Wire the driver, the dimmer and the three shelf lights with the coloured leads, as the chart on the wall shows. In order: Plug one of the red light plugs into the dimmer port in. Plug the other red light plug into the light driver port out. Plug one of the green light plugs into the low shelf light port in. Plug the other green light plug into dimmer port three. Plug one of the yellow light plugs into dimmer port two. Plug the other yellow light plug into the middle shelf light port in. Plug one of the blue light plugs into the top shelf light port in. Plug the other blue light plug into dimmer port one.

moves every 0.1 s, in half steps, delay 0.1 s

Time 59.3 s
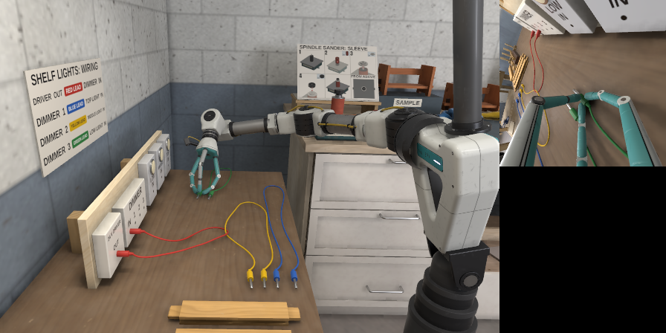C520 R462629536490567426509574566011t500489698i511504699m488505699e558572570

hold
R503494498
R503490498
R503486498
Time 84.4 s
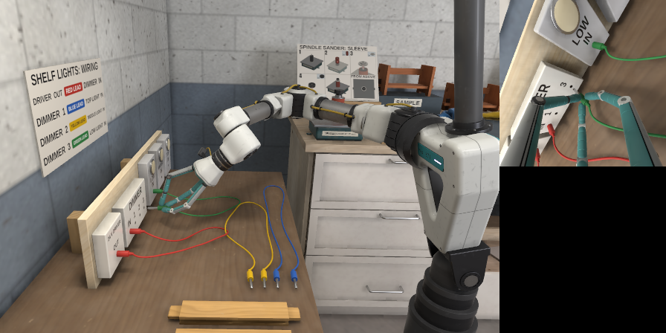C520 R442618485425566501566575499010t500490698i511505699m488505699e544553559

R484498499e494498495
R483498498e495498496
R483496498e495500494
R485496496
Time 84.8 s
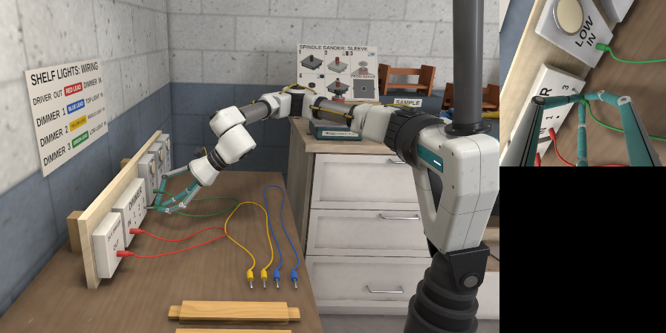C520 R439618485425566501566575499010t500490698i511505699m488505699e543553558

R486496498501500502500
R488498497
R489498498
hold
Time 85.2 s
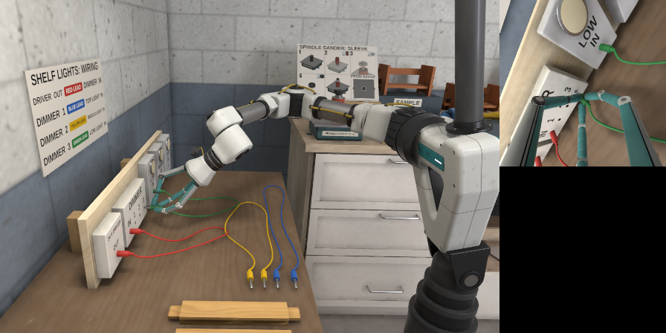C520 R437618485425566501566575500010t500491698i511505699m488506698e542553557

hold
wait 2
Ri495498499m505498499
Rt500496501i499500500m501500500
Rt500493502i503503501m497503501
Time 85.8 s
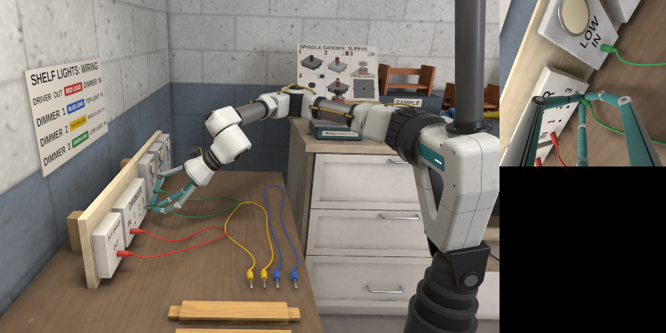C520 R437618485424566501566576500010t500491698i511505699m489506698e542553556

Rt500492502i504503501m496503501
Rt500495501i504504501m496503501
Rt500498500i503502500m498502500
Ri501501500
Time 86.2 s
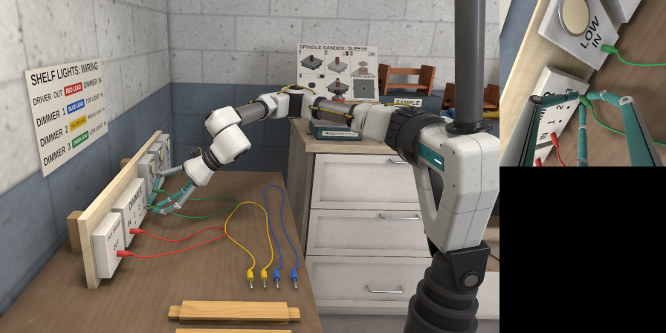C520 R436618485424565501565576500022t500483700i515508700m485508700e542553556

hold
R503500498500500503500
R509502498499500508500
R519506498500498517500
R529512498500498527500
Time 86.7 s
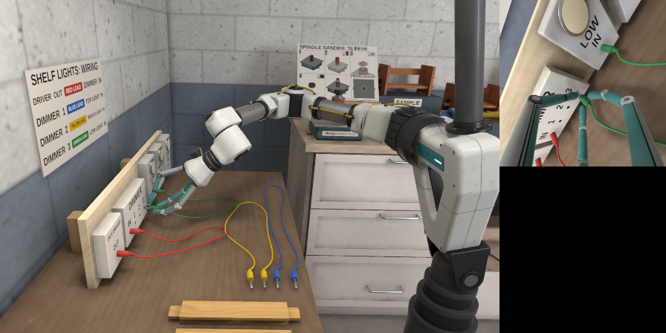C520 R437618485423564501564577499024t500482700i516509700m484509699e543554557

R533514498500498533500
R530512497500498533500
R522506496499498526500
hold
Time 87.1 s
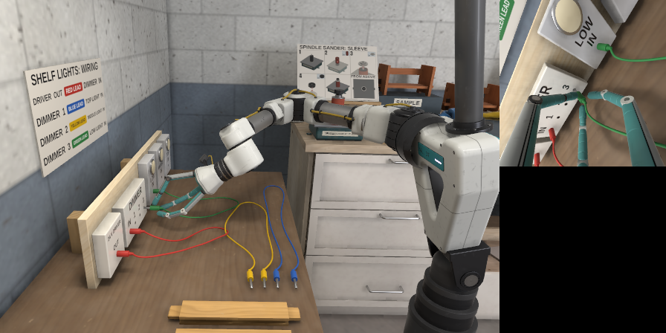C520 R440620485414551500551586500024t500482700i516509700m484509699e546559561

R508498497
hold
hold
hold
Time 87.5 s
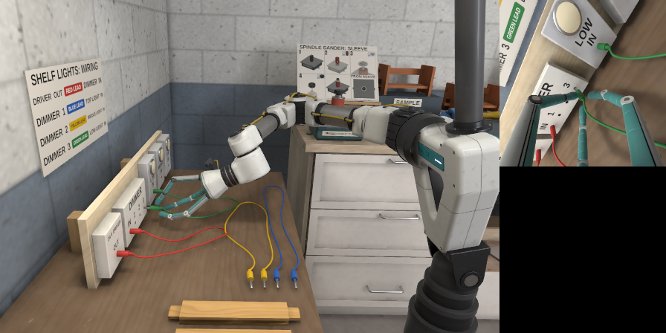C520 R441620485412547500547588501024t500482700i516509700m484509699e546560561

Rt500503500i497498500m502499500
Rt500506500i495497500m504497500
hold
Rt500506500i495497500m504498500
Rt500500499i495497499m504498500
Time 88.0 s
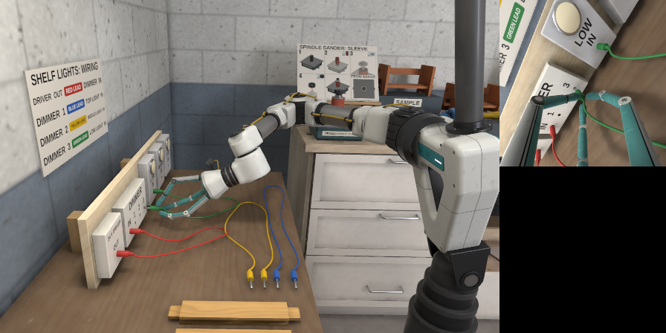C520 R441620485412547500547588501015t500487700i512507700m487507699e546560561

Ri495497499m504498500
Ri499499499m504498500
Rm504498500
Rt500499500m504497500
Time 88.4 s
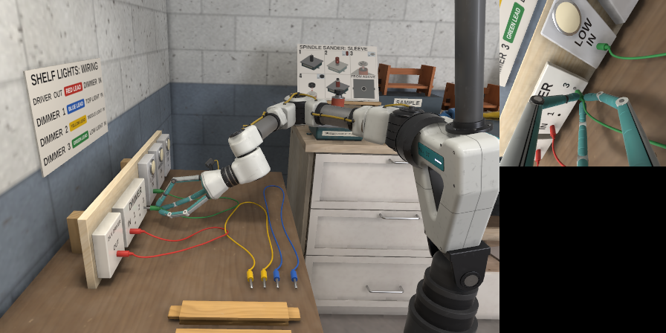C520 R441620485412547500547588501010t500486699i509505699m492505700e546560561

R502494499i500501500m505497500e499496498
R499492498e500492503
R492490499m506497499
R484490499t500503500i496498499m505497498
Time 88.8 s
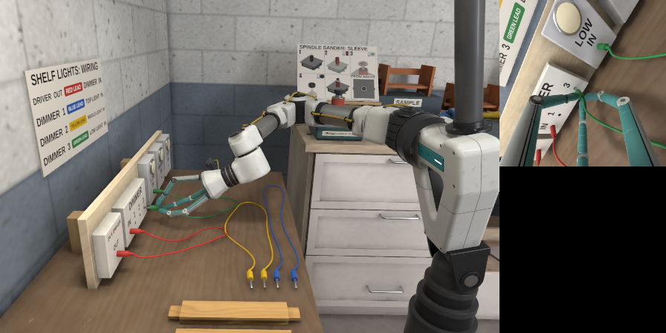C520 R441619485412547500547588500009t500485699i510506699m495503700e546559561

R480490500t500506498i492495497m508495496
R476492501t500506498i491494497m508494496
R473492500m508493496
R471494502
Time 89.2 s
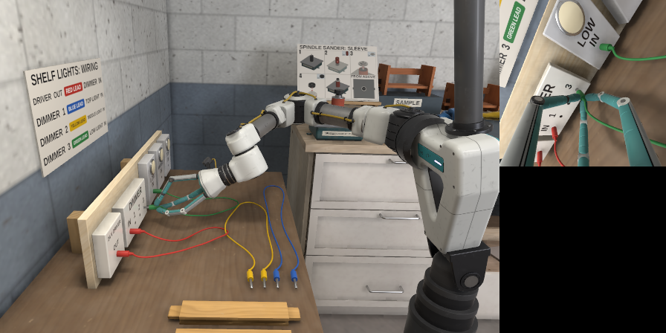C520 R439619485412548500548588501007t500488698i509507699m496505699e545559560

R471494502
R471494502
R471494502i493491497m508491497
hold
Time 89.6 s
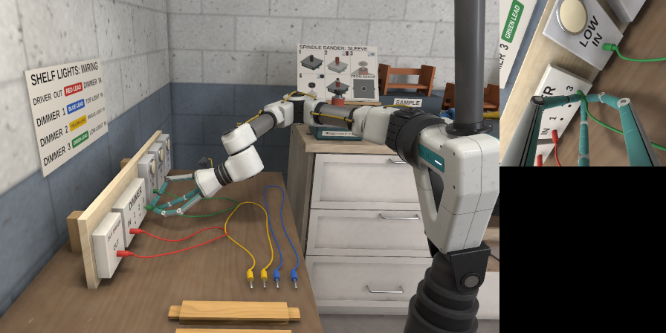C520 R437619485412548499548588500007t500489698i508508699m496506699e544559560

R491494502
R500494503
R505494504
R507494502i491492496m509492496
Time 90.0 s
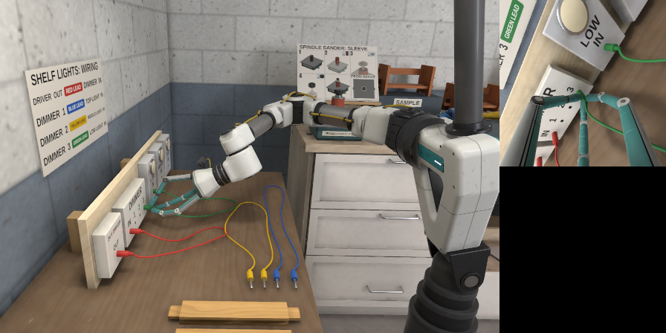C520 R436619485412548499548588501007t500489698i508507699m496505699e544559559

Rt500504499i491492496m511492496
R506494501i490493496
hold
Rt500506498i490493496m511492495
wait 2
Rt500505499i492494496m509494496
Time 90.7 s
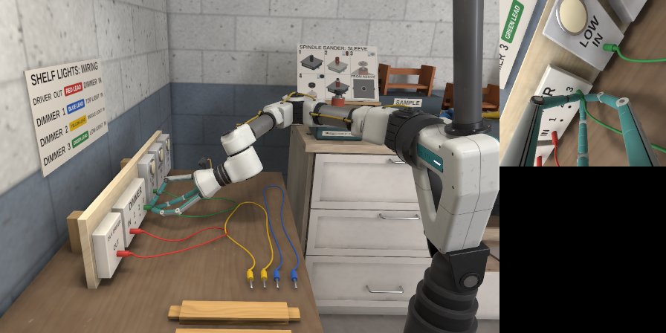C520 R436619485412547499547588501006t500488699i508506700m495504700e544559560

Rt500499500i498498498m501499498
Rt500494501i506502500m491504500
Rt500493501i509504500m488506500
Rt500494501i509504500m489506500
Ri505502500m494503500
Ri501500500m499501500
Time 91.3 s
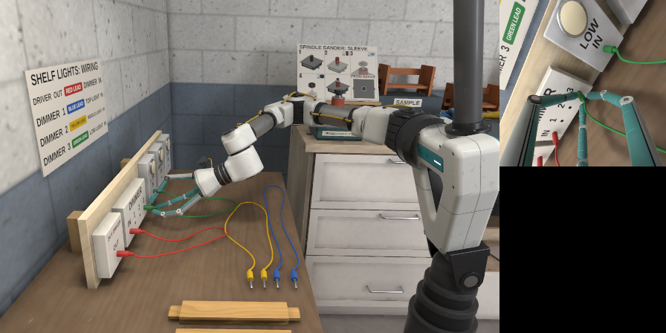C520 R437618485412547500547588500024t500481699i516509699m484509700e545559560

hold
R506492498500500497500
R510482497501500494500e503484500
R521466494500500490500e505470504
R534450489501502482500
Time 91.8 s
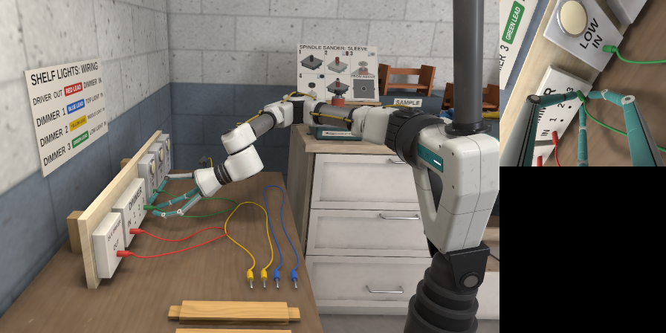C520 R437618485412548500548588501026t500481700i517509699m483510700e545559560

R548444474500508473500
R556444451500514463500
R559454426499520458500
R559466408498526457500e429454406
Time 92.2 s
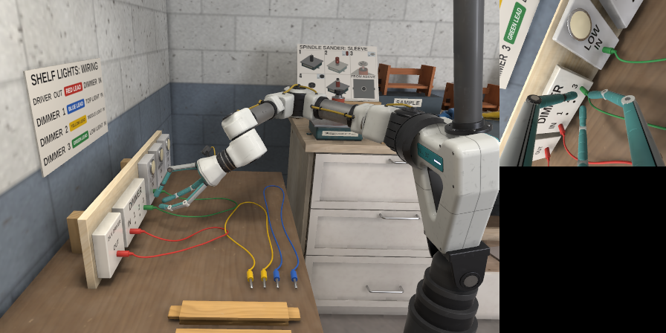C520 R443612483418558502558582498026t500481700i517509699m483510700e543552558

R559480393496530458500e423462391
R563488380495534464500e421470375
R567496372495536474500e423478361
R570500367499538486500
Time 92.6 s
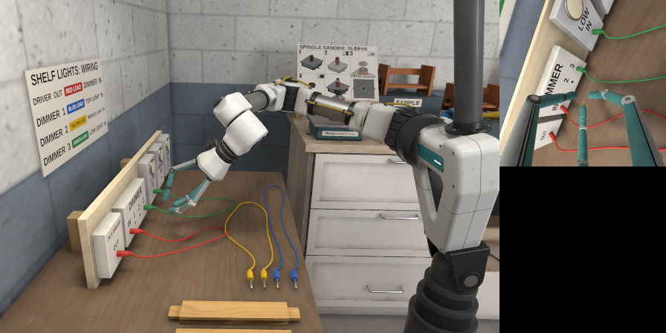C520 R453609468434574511573567487026t500481700i517509699m483510700e532545543

R573504365503538500500
R577506362506538515500
R579514363510538523500e456488305
R578524364511538524500e474470286
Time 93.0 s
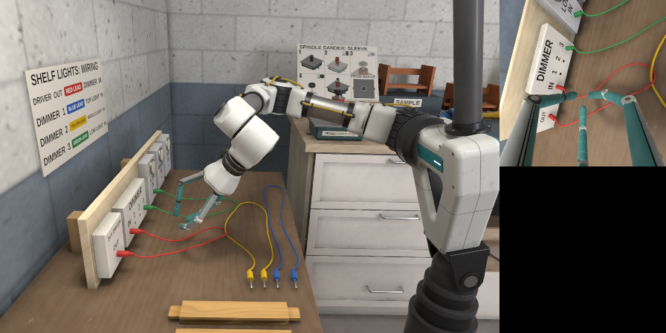C520 R464610449441577524572564473026t500481700i517509699m483510700e521543519

R571534374511536522500e494460289
R559542393509530516500e510462310
R545546416504524509500e517472350
R531540442502518503500e517484392
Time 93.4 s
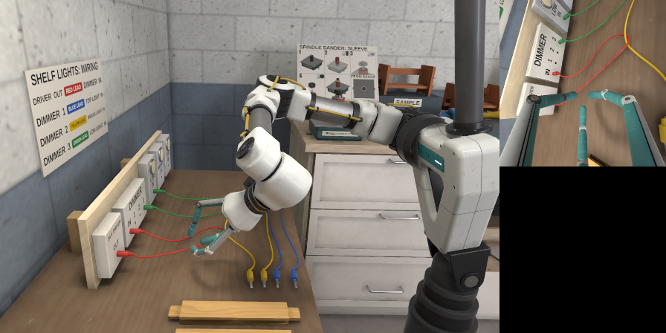C520 R475615428438567541557574464026t500481700i517509699m483510700e519537480

R521532462500512500500
R514520475
R511512484
hold
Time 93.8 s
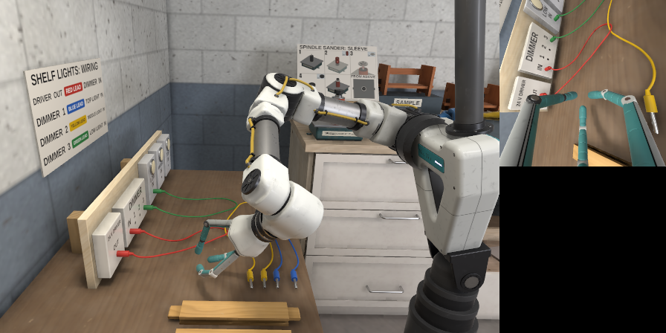C520 R478620422441567545553575460026t500481700i517509699m483510700e520536472

hold
R503500498
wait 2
R502498499500502500500
R502496499
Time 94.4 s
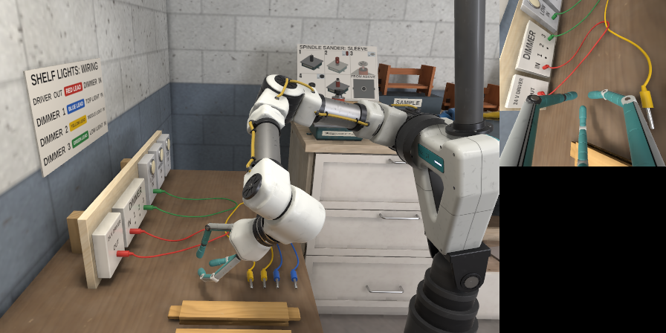C520 R479621422441567545554574460026t500481700i517509699m483510700e520537471

R502486499
R502474499500498500500
R504456502498492501500
R508444504499484498500
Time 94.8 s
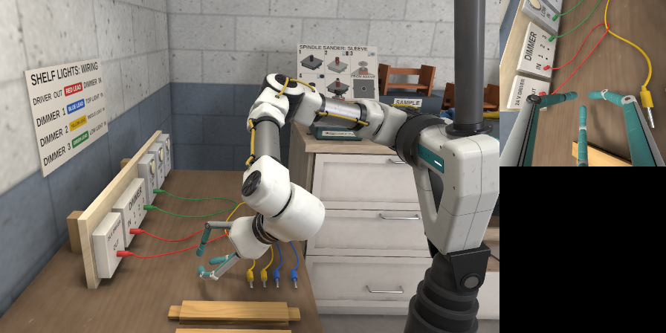C520 R479618422441567545554574460026t500481700i517509699m483510700e521535472

R513446510496472495500
R515456514497462492500
R518470517497454492500
R519480518497450492500
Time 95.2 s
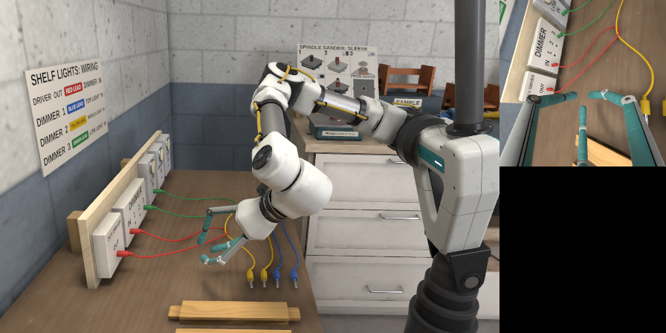C520 R480611423437569535561572467026t500481700i517509699m483510700e521530479

R519488518497448492500
R519492518497448490500
R519496518497448490500
R518498517499448488500e513490608
